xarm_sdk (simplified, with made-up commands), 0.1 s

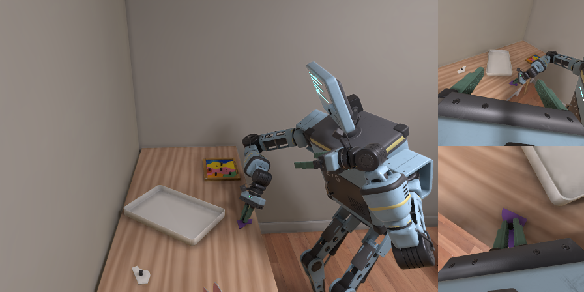R 494 -169 25, 51 18 -84, 35 -94 0, 12. L 455 161 474, 33 -87 -38, -94 -34 -5, 110. Base. Camera 1158 941 980, -39 -82 -41, -90 43 1
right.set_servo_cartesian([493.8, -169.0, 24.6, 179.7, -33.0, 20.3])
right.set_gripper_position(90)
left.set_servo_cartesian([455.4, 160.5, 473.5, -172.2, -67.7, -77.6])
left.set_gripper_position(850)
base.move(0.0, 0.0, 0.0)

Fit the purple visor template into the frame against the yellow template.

right.set_servo_cartesian([493.8, -169.0, 30.6, 179.7, -33.0, 20.3])
right.set_gripper_position(0)
left.set_servo_cartesian([455.4, 160.5, 473.5, -172.2, -67.6, -77.6])
